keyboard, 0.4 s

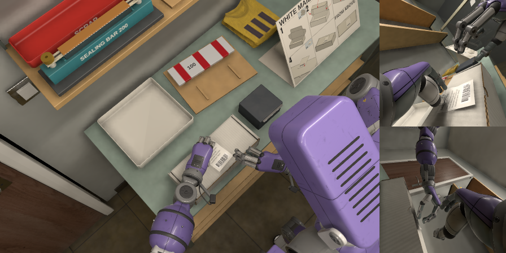R 96 1060 358, -73 36 57, -61 -73 -32, 55, tips 15 12 124, 23 81 126, 6 82 125, -10 40 66. L -15 1103 393, 19 80 57, -26 60 -76, 10, tips 11 -33 123, 21 -58 125, 4 -59 125, -13 -59 122. Base. Camera 1199, -7 92 40, 100 8 0

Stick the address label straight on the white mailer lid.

R> d44 r3 w46 k11 e8 j2 L> d18 r1 s19 z27 thumb 4 -3 1
